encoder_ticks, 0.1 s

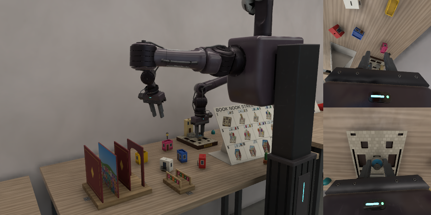R joints 79 13 -106 72 -68 -6 -35, 508 -45 57, 2 0 -100, -7 100 0, 32. L joints 113 78 -115 116 -71 13 59, 429 293 244, 10 -29 -95, 94 34 0, 38. Torso joints 790. Base. Camera -687 969 532, 83 -52 -19, -53 -85 -2
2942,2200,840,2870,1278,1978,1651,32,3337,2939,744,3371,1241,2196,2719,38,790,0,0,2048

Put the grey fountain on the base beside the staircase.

2940,2200,838,2869,1281,1975,1649,0,3336,2939,744,3371,1241,2196,2719,38,790,0,0,2048
